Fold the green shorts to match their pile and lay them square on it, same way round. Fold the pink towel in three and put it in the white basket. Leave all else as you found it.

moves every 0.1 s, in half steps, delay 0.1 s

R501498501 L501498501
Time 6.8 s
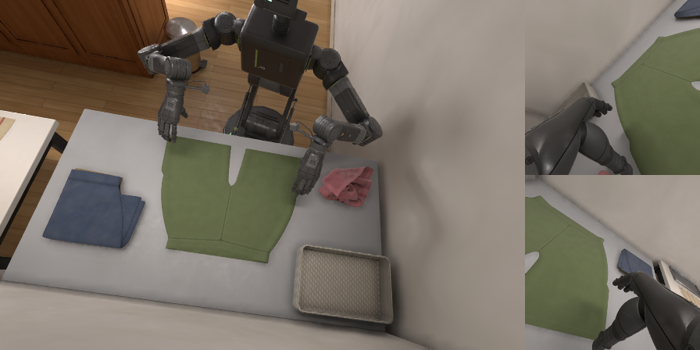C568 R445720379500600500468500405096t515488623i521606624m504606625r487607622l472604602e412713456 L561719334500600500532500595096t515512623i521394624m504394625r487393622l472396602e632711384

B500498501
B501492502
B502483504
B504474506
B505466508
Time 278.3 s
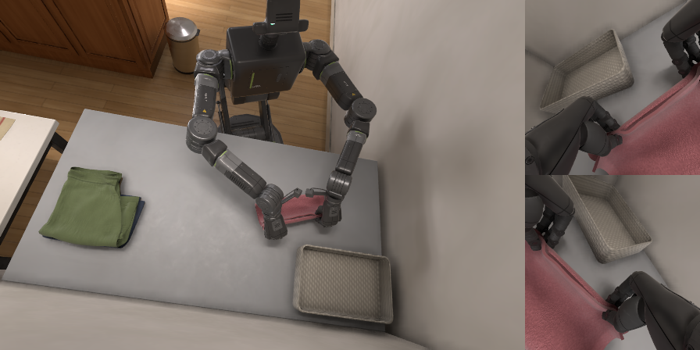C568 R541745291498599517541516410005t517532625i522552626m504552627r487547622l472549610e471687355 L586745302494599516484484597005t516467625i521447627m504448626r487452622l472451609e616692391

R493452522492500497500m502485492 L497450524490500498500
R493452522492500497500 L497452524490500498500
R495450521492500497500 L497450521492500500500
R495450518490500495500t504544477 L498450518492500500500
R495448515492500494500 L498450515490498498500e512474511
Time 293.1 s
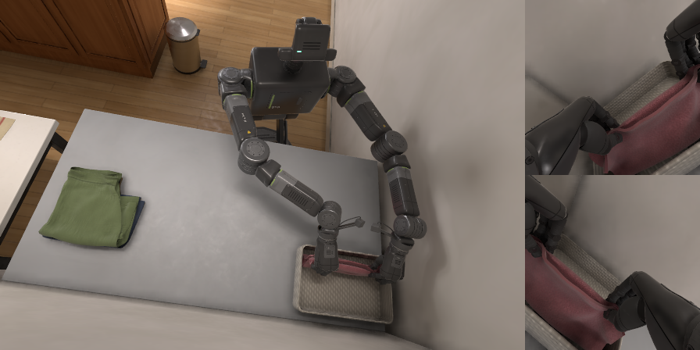C568 R581729254506597478503478403003t515535624i522554627m501552627r487547622l472549610e514688338 L626730247491597478521523595004t518465625i521444627m501448627r487452622l472451609e640696358

R493520474487500498500 L497518479486500502500
R493520477489500499500 L494520478484500503500
R493520480489502499500 L494522481484498503500
R494524481489502499500 L495524483486498502500
R495526483489500499500 L495522483486500502500m504515492
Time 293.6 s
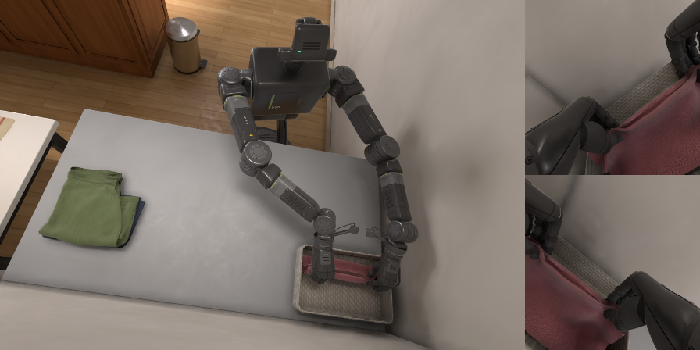C568 R580735247506595470502469405003t515535624i522555627m501552627r487547622l472549610e516692338 L625735241489594468520534592003t518464625i522444627m501448627r487452622l472451609e637700357

R492526483490500501500 L494526484484500503500
R494526484492500500500 L494526487484500503500
R495522488492500500500 L493524490489500502500i496531485
R497516494493500498500 L497514494491498502500
R496506498 L494506500
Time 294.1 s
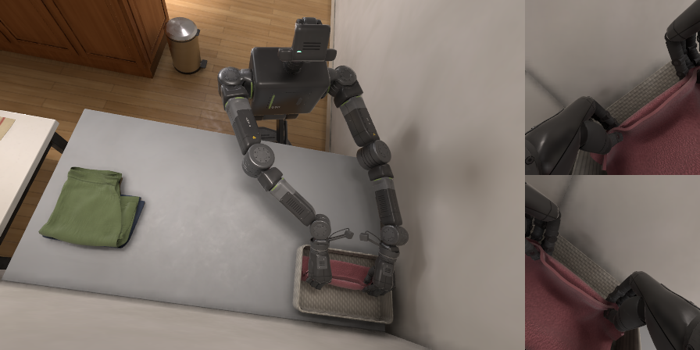C568 R580742243506593463502462407003t515536624i522555627m501552627r487547622l472549610e519697339 L624742236487590458519544588004t519464625i522444627m506447628r487452622l472451609e632706355

hold
L497496505
hold
hold
R496492501497502500500 L496490504497500500500
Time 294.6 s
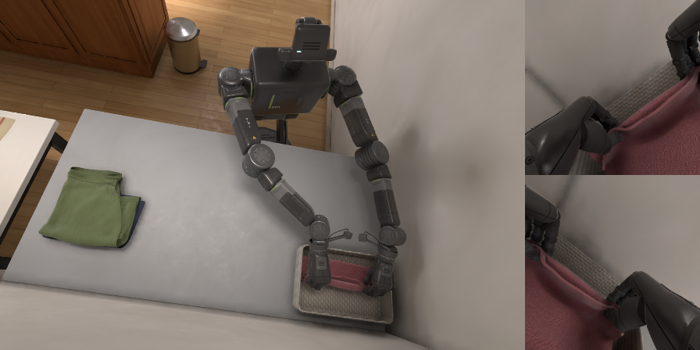C568 R580742242507592462502462408003t515536624i522555627m501552627r487547622l472549610e519698339 L624743236487589457518545587004t519464625i523444627m506447628r487452622l472451609e630707355

R496488498496502501500 L496482501496500501500
R496482498493500501500 L496478501494500500500
R496482498493500501500 L496480501
L497488503497500500500
L496492504
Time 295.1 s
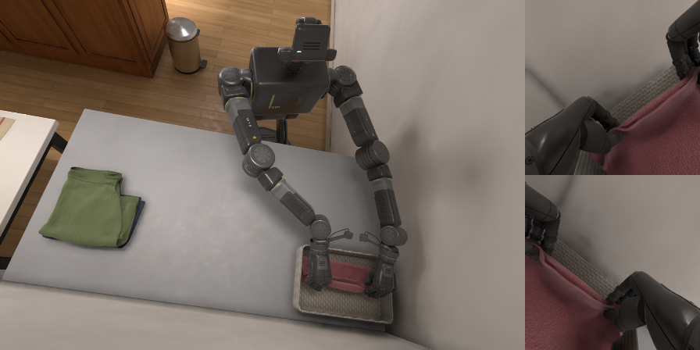C568 R579739241506591458501458409003t515536624i522555627m501553627r487547622l472549610e519697339 L624739235487588454518547586004t519464625i523444627m506447628r487452622l472451609e630706355

hold
hold
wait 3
L497494508
hold
R497496503
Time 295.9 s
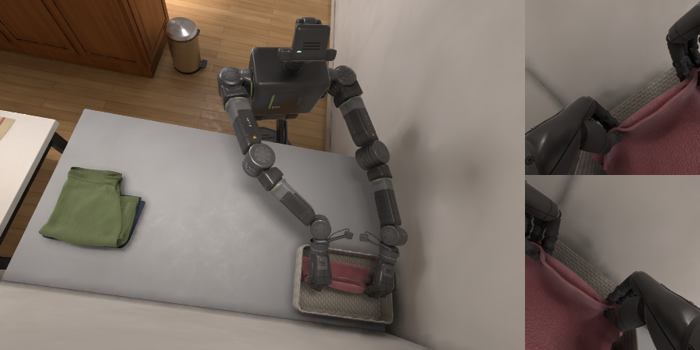C568 R579740241506591458501458409003t515536624i522555627m501553627r487547622l472549610e519697339 L624739235487588454518548586004t519464625i523444627m506447628r487452622l472451609e631706355

L498496507
hold
hold
R497496503t504536482i496474488m504487493r500502500l500502500 L496494504t501463481i496527488m499513492r500499500l499498501
R496494501497500500500t502516493i499495498m503500497r500508500l498510501 L497494503497500500500t498483492i498509496m498499496r499489501l498490502
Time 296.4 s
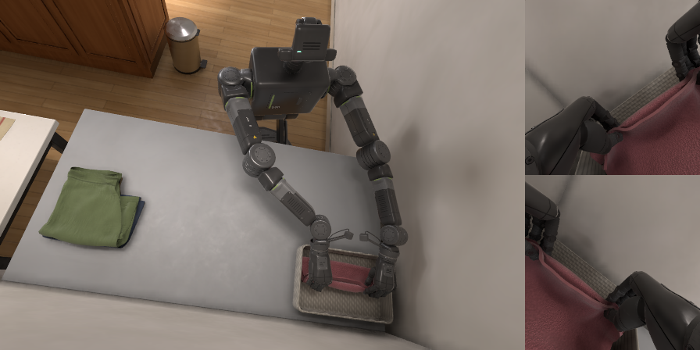C568 R579739241506591458501458409003t515536624i522555627m501553627r487547622l472549610e519697339 L624739235487588454518548586004t519464625i523444627m506446628r487452622l472451609e631707355

R497494500496500498500t500492499i499512498m503517498r498527502l498523501 L496494501496500501500t497508499i499487500m499484498r500478501l499478501
R497494500t499482500i499518498m502520498r499529501l501524500 L497496503496500501500t497518500i499482499m500481498r500478500l501477499
R497494500t499479501i498518498m502518498r501518499l502516499 L496494501t497521500i499481498m501482498r501487499l502485499
R496494501497500500500i499512499m501510499l502508499 L496494501497500500500i499489498m500491499r501492498l502492499
R496494501t500496501i500503500m501503500r501500499 L496494501496500501500t499504500i500498499m500498500l501496499
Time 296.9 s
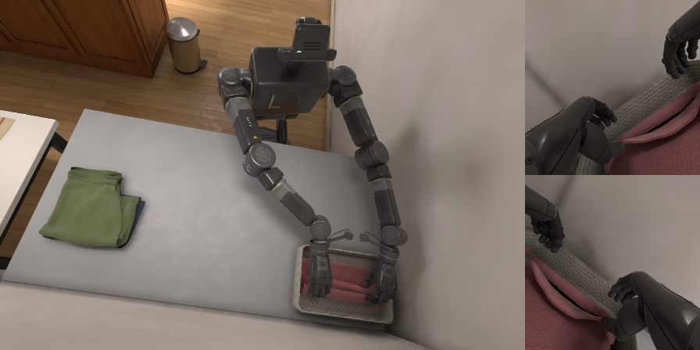C568 R579739240506590456501456410041t515519624i521575625m504575625r487576622l472575610e520697339 L624739234486587452518550585042t515481624i521424626m504425625r487428622l472425610e630707355

R496494501497500500500t500501500i500499500 L497494503
Rm500499500 Lr500499500
Rt500501500 Lt500499500
R497496503499500499500
hold
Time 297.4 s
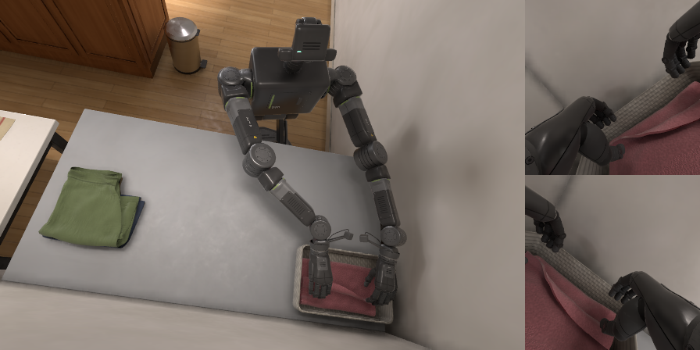C568 R579738239506589455501455411043t515518624i521576625m504576625r488576622l473578610e519697339 L624738233486586451517551584043t515482624i521424625m504425625r488424621l473422609e628706354

hold
hold
hold
hold
hold
R498488507501500501500t500499500i500501500m500501500r500502500l500502499 L497486508501500499500t500501500i500499500m500498500r500499500l500498500
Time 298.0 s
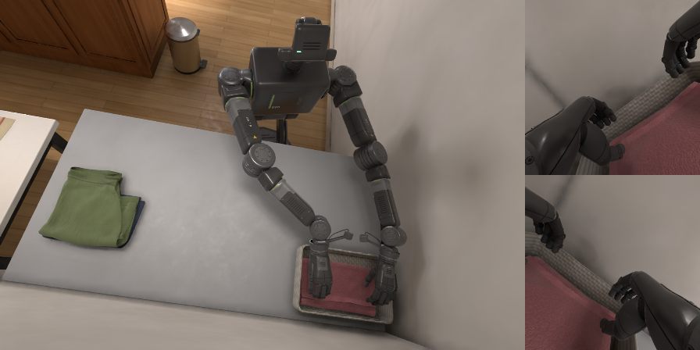C568 R579738239507589455501455411043t515518624i521576625m504576625r488576622l473578610e519697339 L624738233486586451517551584043t515482624i521424625m504425625r488424621l473422609e628706354

R498478513503500500500t500493500i500507500m500507500r500507500l500507500 L497474511504500499500t500507500i500493500m500493500r500493500l500493500
R499464517506500500500t500487500i500512500m500512500r500512500l500512499 L499460517507500496500t500512500i500488500m500488500r500487500l500488500
R499456520507500499500t500484500i500516500m500516500r500516500l500514498 L499454523510502496500t500516500i500484500m500484500r500484500l500486498
R502450523508500500500t500483500i500517500m500517500r500515500l500514496 L499450525513502496500t500517500i500483500m500483500r500483500l500487496e521462505
R500452524508498500500t500483499i500516499m500517500r500516500l500513494 L499450525513500496500t501517499i500484499m500483500r500483500l500490496
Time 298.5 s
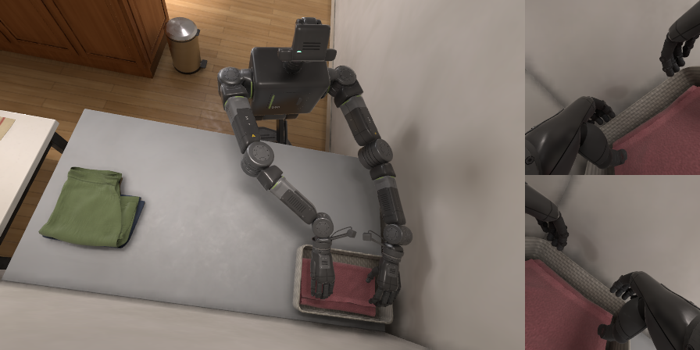C568 R580732242506590458501457409067t515506625i521588625m504588625r488589622l472591608e517693339 L624732235487588455519547586067t515494624i521412626m504412625r488411622l472409609e633703355

R500454524508498500500t500487498i500511499m500513500r500509500 L501452526513500496500t501513499i500489499m500487500r500490500l500492496
R499456525508500500500i500506499m500507500r500508500l499506497e496488498 L500454527513500496500i500494499m500493500r500494500l499493496
R501454526508500500500e499490501 L500452527513500496500r500497500
R500456527510500499500 L500454527511500498500
R500454527511500501500 L501454528511500498500
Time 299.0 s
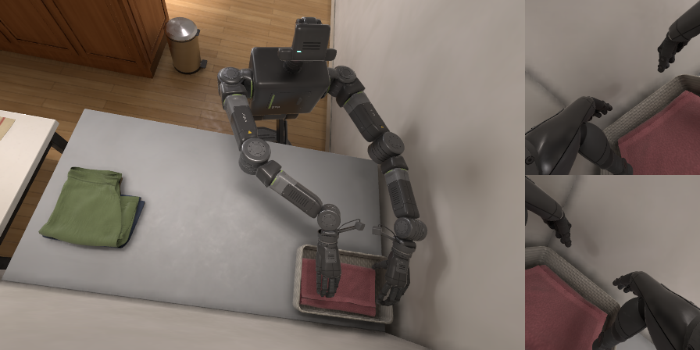C568 R581720248506594465502465406096t515488623i521606624m504606625r487607622l472604603e514686338 L625720242489594466520535591096t516512623i521394624m504394626r487393622l473399604e638692358

R500456527511500501500 L503456530511500498500
R503456530511498501500 L501456531510502496500
R503456530513498499500 L501456531510502496500
R501458531513500499500 L500456533513500496500
R501460531511500501500 L501458531511500498500
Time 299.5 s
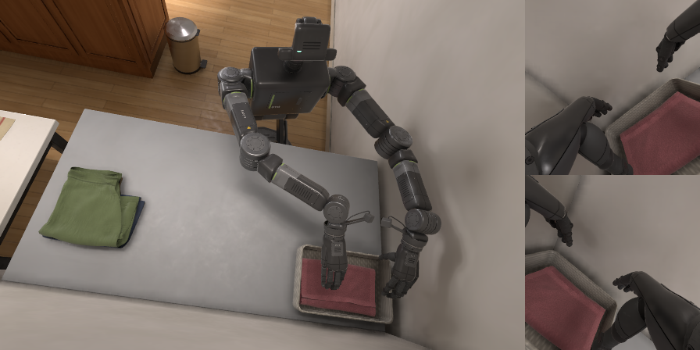C568 R581711254506596474503474403096t515488623i521606624m504606625r487607622l472604602e514680339 L626711248491596474521527594096t516512623i521394624m504394626r487393622l472398604e640687359

R500468527508500500500 L500466527509500498500
R500474521506500500500 L502476523506500497500
R501486513 L498486515504500499500
R498492507503500500500
hold
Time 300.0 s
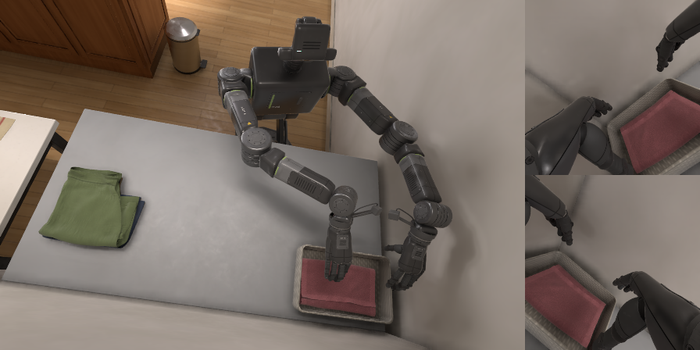C568 R582704260505598481503480402096t515488623i521606624m504606625r487607622l472604602e515676340 L627704254493598481521520596096t516512623i521394624m504394626r487393622l472398604e642682361

hold
L497496503
hold
hold
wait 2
B496500500
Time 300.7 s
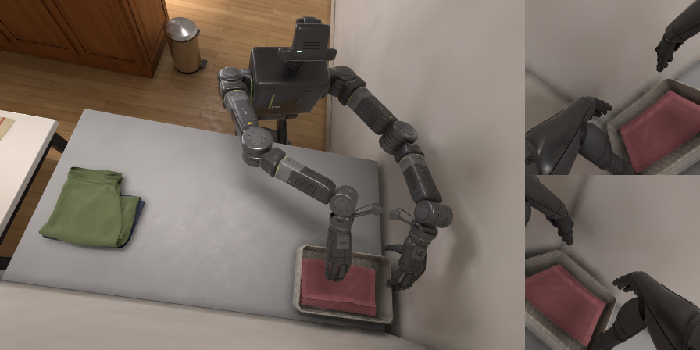C568 R582704260505598482503481402096t515488623i521606624m504606625r487607622l472604602e516676341 L627704254493598482521520596096t516512623i521394624m504394626r487393622l472398603e642682361

B485500500
B470500500
B456500499
B447500499
B443500500
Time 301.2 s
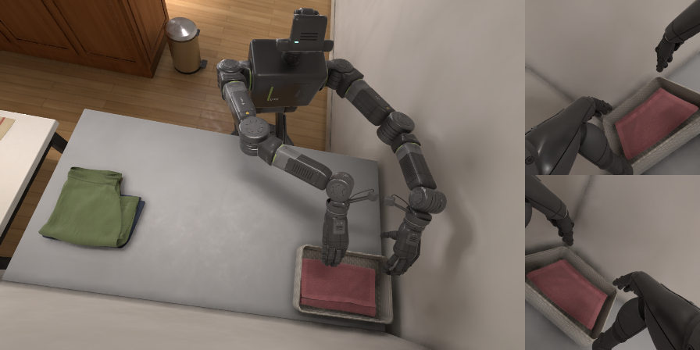C568 R580704274505598482502481402096t515488623i521606624m504606625r487607622l472604602e513675352 L624704268493598482521519596096t516512623i521394624m504394626r487393622l472398603e641681373

B446500500
B453500499
B465500499
B480500500
hold
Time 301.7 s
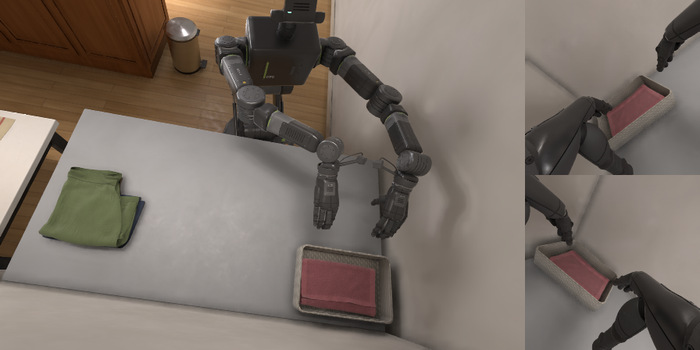C568 R576704300505598481502481402096t515488623i521606624m504606625r487607622l472604602e510676380 L621703294493598481521520596096t516512623i521394624m504394626r487393622l472397603e635682400

hold
hold
hold
hold
hold
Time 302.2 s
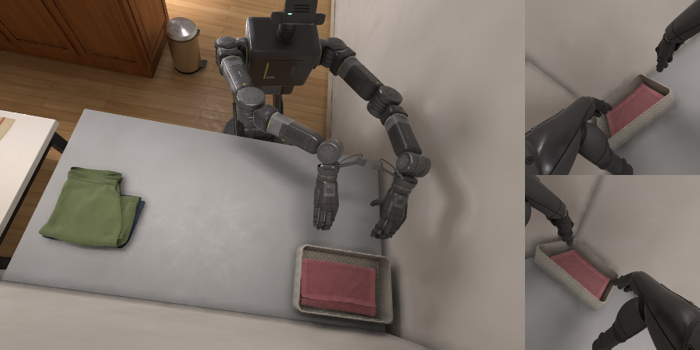C568 R576704299505598482502482402096t515488623i521606624m504606625r487607622l472604602e510676380 L621704292492598482521519596096t516512623i521394624m504394626r487393622l472397603e636682400

hold
hold
hold
hold
hold
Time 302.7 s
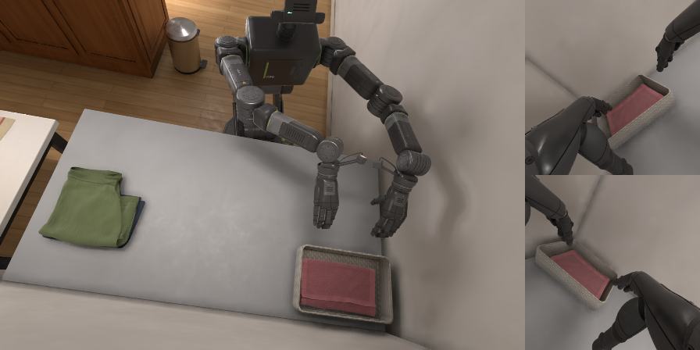C568 R576704299505598482502481402096t515488623i521606624m504606625r487607622l472604602e510676380 L621704293493598482521519596096t516512623i521394624m504394626r487393622l472397603e636682400

hold
hold
hold
hold
R497498503
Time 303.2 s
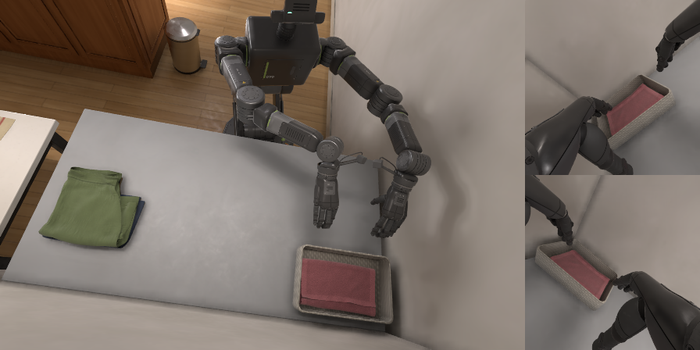C568 R576704299505598481502481402096t515488623i521606624m504606625r487607622l472604602e510676380 L621704293493598482521520596096t516512623i521394624m504394626r487393622l472397603e636682400

hold
hold
hold
hold
hold
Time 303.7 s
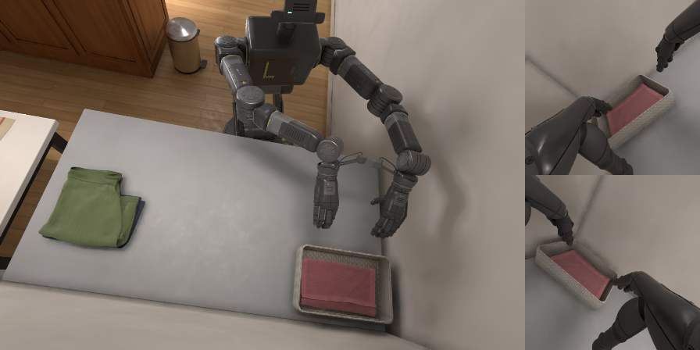C568 R576704299505598481502481402096t515488623i521606624m504606625r487607622l472604602e510676380 L621704293493598482521520596096t516512623i521394624m504394626r487393622l472397603e636682400

done
